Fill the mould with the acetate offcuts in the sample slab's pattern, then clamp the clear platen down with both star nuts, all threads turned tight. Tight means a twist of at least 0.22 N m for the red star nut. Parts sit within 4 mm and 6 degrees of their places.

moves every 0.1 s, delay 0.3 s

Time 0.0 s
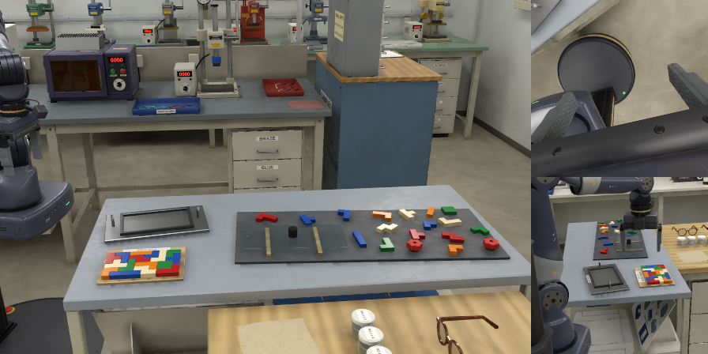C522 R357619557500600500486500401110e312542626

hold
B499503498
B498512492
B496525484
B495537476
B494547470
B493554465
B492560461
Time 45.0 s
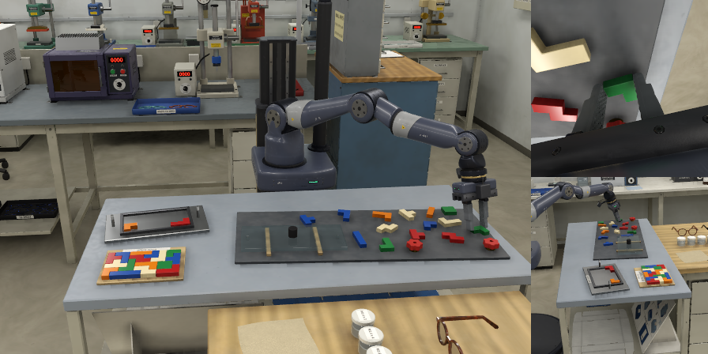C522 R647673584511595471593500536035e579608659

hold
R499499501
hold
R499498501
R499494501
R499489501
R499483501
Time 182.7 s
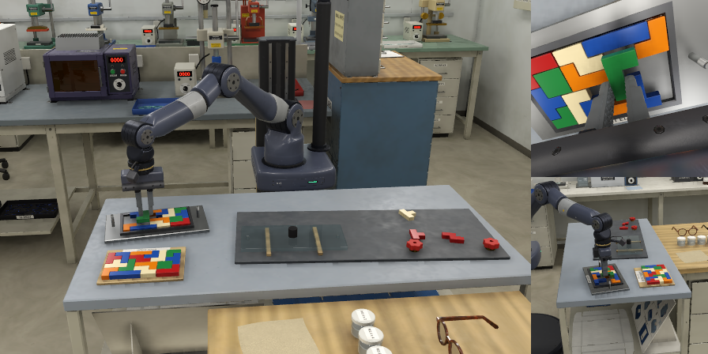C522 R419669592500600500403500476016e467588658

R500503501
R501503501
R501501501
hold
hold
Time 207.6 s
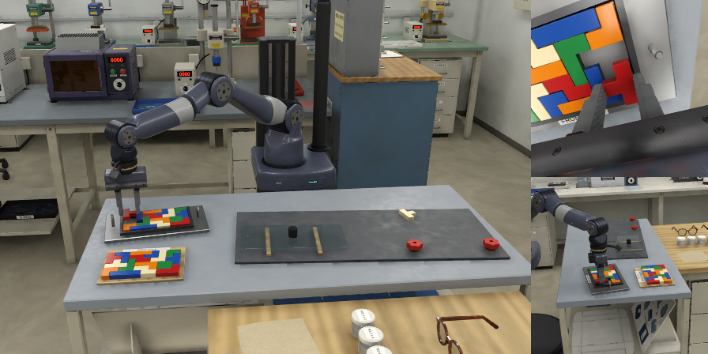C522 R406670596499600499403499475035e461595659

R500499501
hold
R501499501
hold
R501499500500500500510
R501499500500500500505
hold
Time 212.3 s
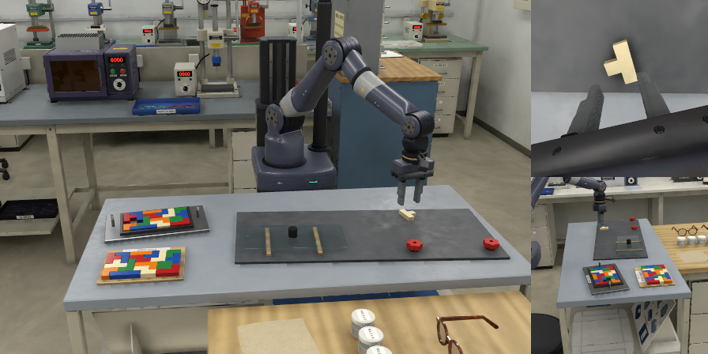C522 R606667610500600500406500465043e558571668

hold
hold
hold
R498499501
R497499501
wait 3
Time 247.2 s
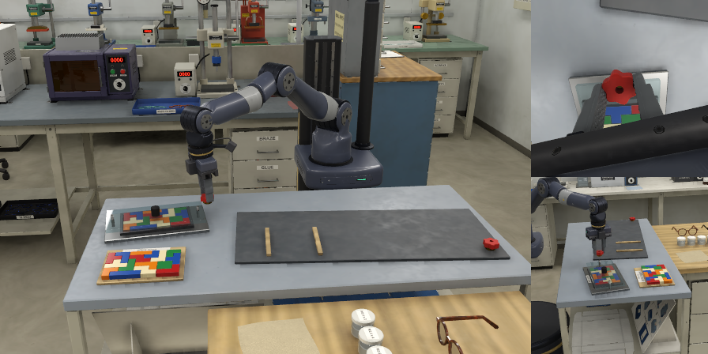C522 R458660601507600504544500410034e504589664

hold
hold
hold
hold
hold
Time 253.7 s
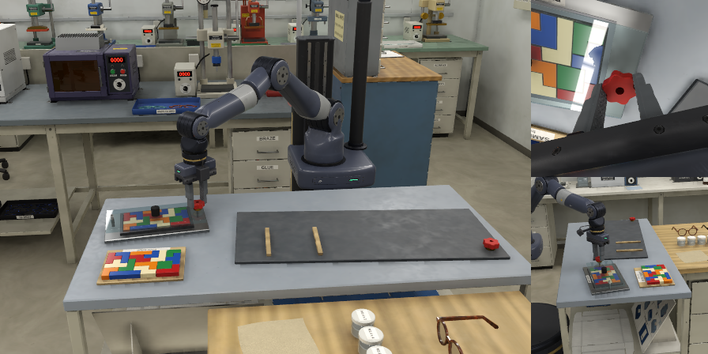C522 R454665601499600500585501553034e504584665

R501500500499547500500
R501500500500536500500
R500500500500520500500
hold
R500500500
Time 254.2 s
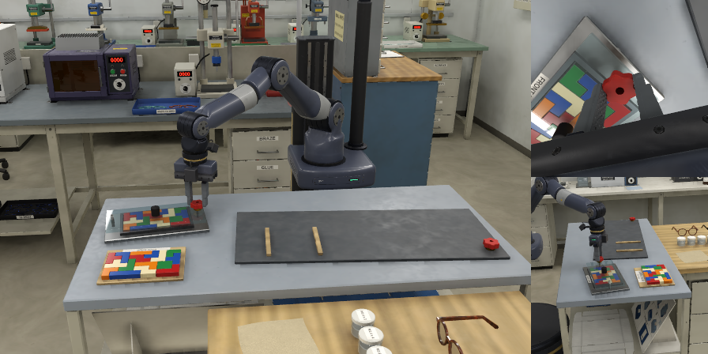C522 R454665601500600500594500466034e504585665

hold
R500500500499500500511
hold
hold
hold
R501499501500498500500
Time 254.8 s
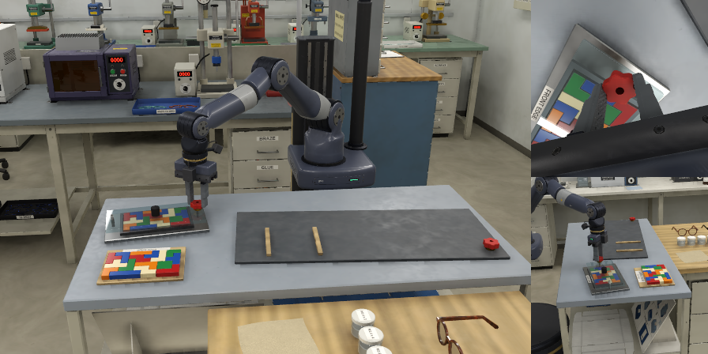C522 R454665601500600499592500460042e504585665

R501499501500486500500
R500499500500471500500
R500499500500457500500
R501499501500448500500
R501499501499444500500
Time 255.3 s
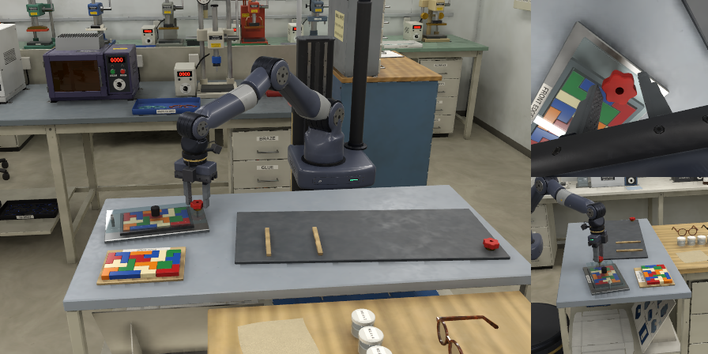C522 R454665601500600499597500474045e504585665

R500499501499443500500
R500499501500443500500
R501499501500443500500
R501499501500443500500
R500499501500443500500
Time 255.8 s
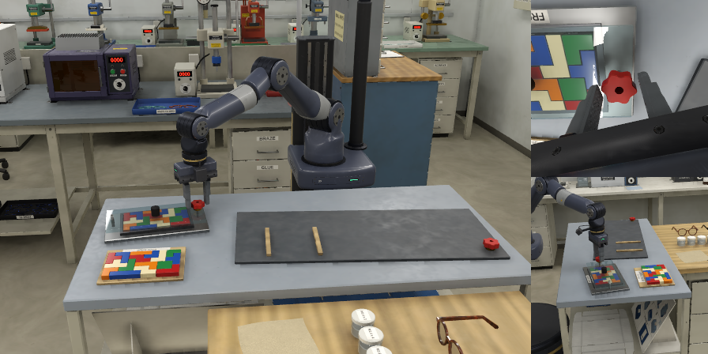C522 R454665601500600499575500567045e504585665

R500499501500443500500
R501499501500443500500
R501499501500443500500
R501499500500443500500
R501499500500443500500
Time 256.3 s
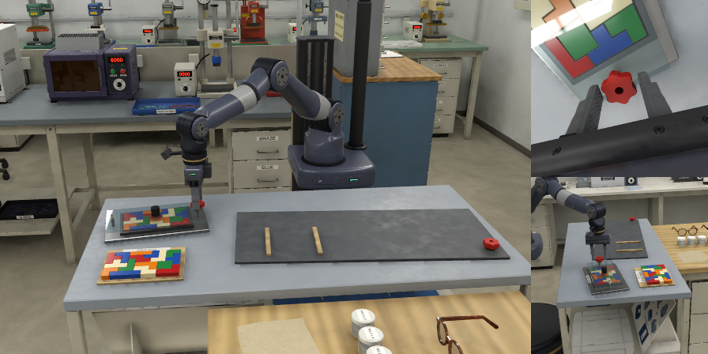C522 R454665601500600500477500597045e504585665

R500499501500444500500
R500499501500443500500
R500499501500443500500
R501499501500443500500
R501499501500443500500
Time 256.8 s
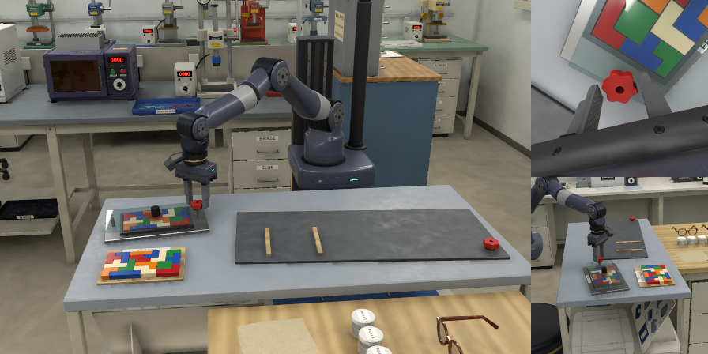C522 R454665601500600501403500526045e504585665

R500499501500443500500
R500500500500443500500
R500500500500443500500
R501499501500445500500
R501498501499453500500
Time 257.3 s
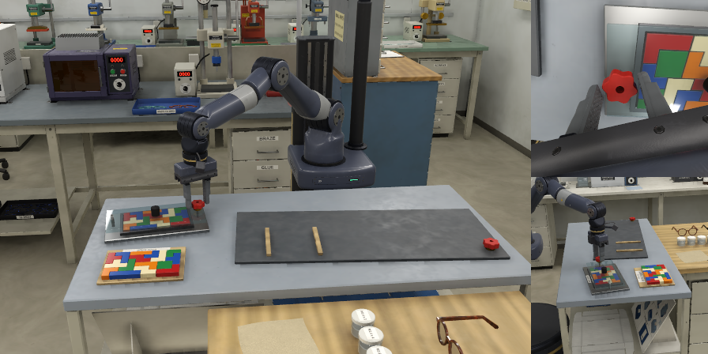C522 R454665601499600500424500436045e504585665

R500499501499463500484
R500500501500480500500
hold
R501499501500499500500
R501499501500502500500
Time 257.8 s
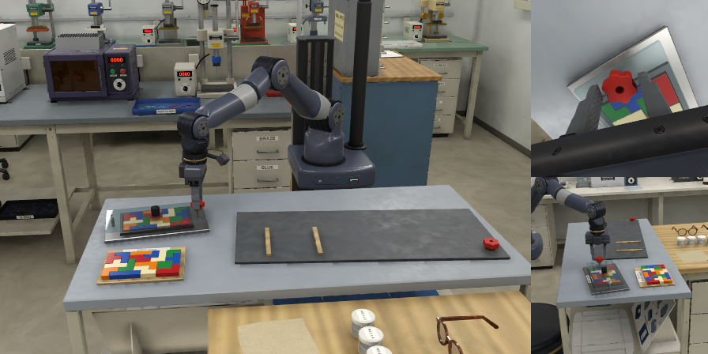C522 R454665601499600499509499400039e504584665

R501499501500514500494
R501500501500529500500
R501500501500543500500
R501500501500552500500
R501500501500555500500
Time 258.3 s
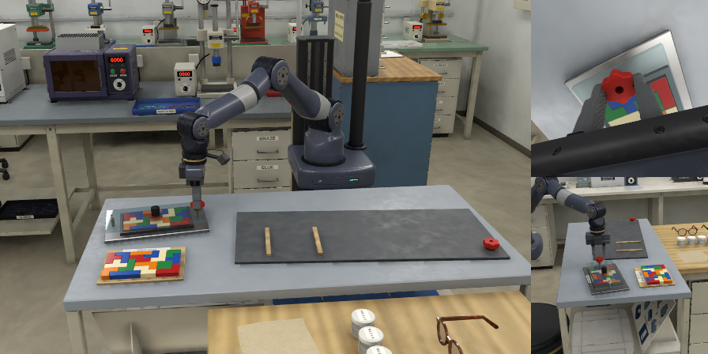C522 R454665600499600499497499400034e504585665

R501500501500557500500
R501500501499557500500
R501500501499557500500
R501500501500557500500
R501500501500557500500
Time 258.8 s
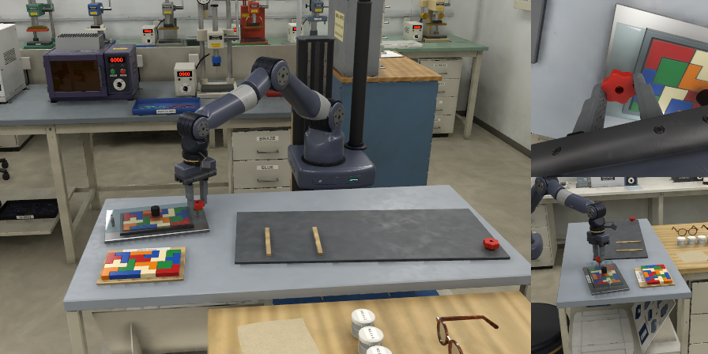C522 R454665601499600500415499448034e504585665

R501500501499557500500
R500500501499557500500
R500500501500556500500
R500500501500557500500
R500500501499557500500
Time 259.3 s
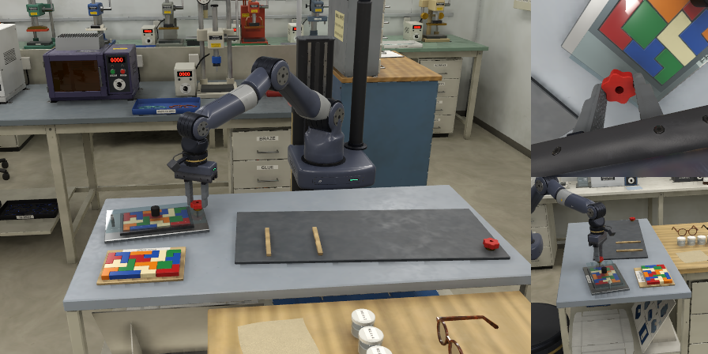C522 R454665601499600500413499550034e504585665

R500500501499557500500
R500500501500557500500
R500500501500556500500
R500500501499557500500
R500500501499557500500
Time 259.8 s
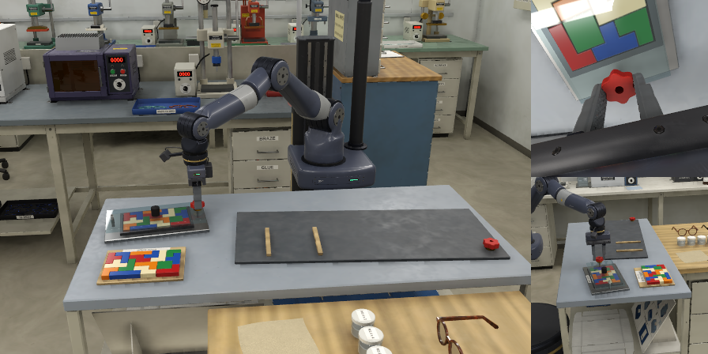C522 R454665601500600500502500600034e504585665

R500500501500558500500
R500500501500557501500
R500500501500556501500
R500500502500555500500
R500500502500547500500
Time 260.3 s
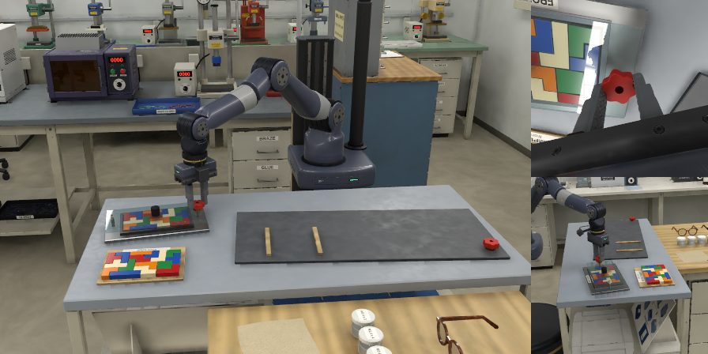C522 R454665600500600500589500546034e504585665

R500500502500537501500
R501500502500521500500
hold
hold
hold
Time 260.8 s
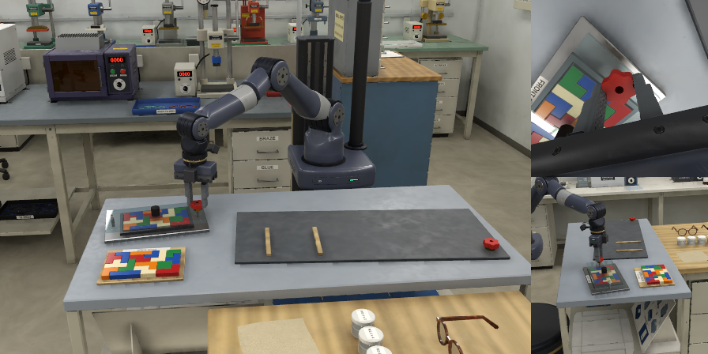C522 R454665600500600499593500464034e504585665

R501499501500500500500
hold
hold
hold
R501499501500500500500
hold
hold
hold
R501499501500500500511
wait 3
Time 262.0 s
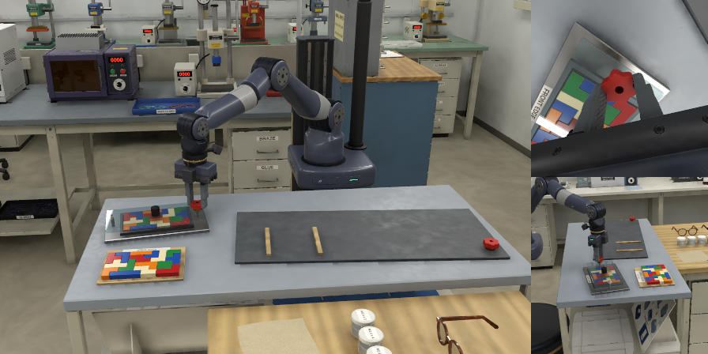C522 R454665600500600500592500461035e504585665

R500499501500496500500
R500499501500483500500
R500500501500469500500
R501499501500456500500
R501499501499447500500
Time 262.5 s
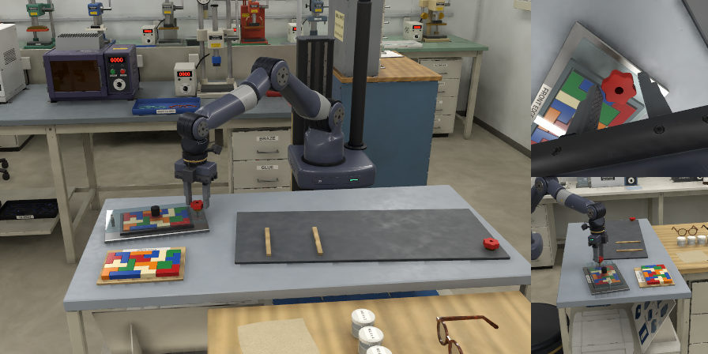C522 R454665601500600500596500471045e504585665

R501499500499444500500
R500499501500443500500
R500499501500443500500
R500499501500444500500
R501499501500443500500
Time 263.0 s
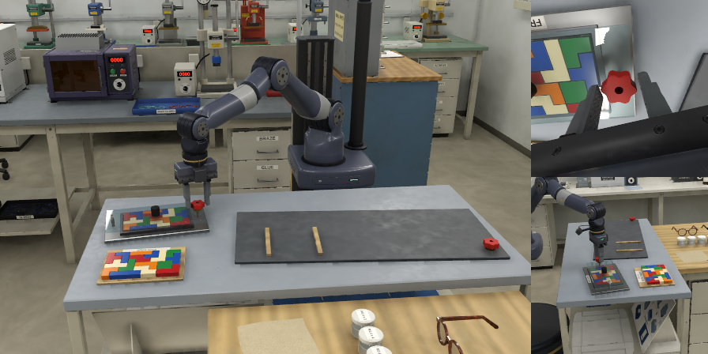C522 R454666601500600500578500562045e504585665

R501499501500443500500
R501499501500443500500
R500499501500443500500
R500499500500443500500
R500500500500443500500
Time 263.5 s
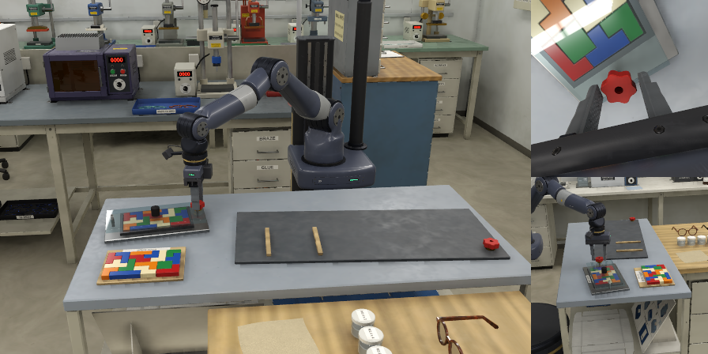C522 R454665601500600500483500599045e504585665

R501500501500443500500
R501499501500443500500
R501498501500444500500
R500499501500443500500
R500499501500443500500
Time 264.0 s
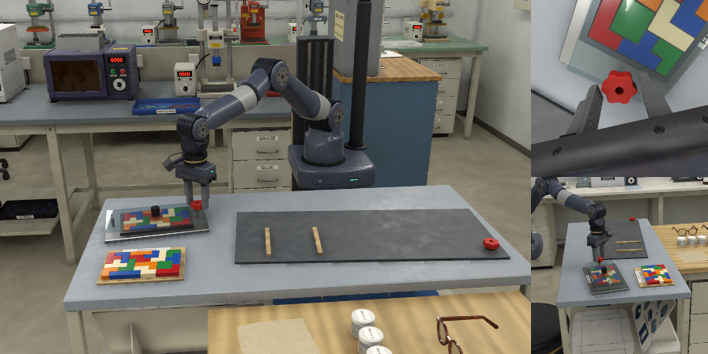C522 R454666601500600500405500532045e504585665

R500499501500443500500
R501499500500444500500
R501499500500443500500
R500499501500443500500
R500499501500445500500
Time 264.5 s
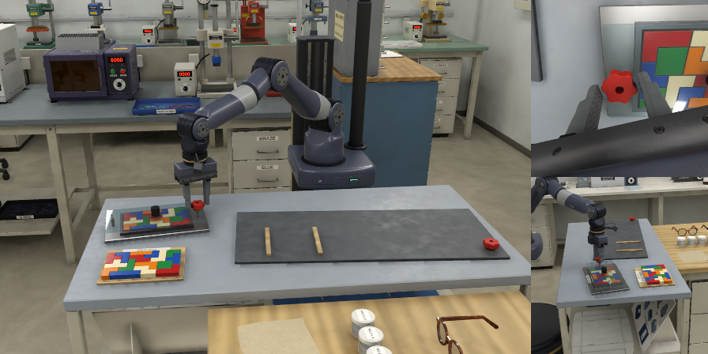C522 R454666601499600500426500432045e504585665

R500499501499454500500
R501499501499465500484
R501499501500481500500
hold
hold
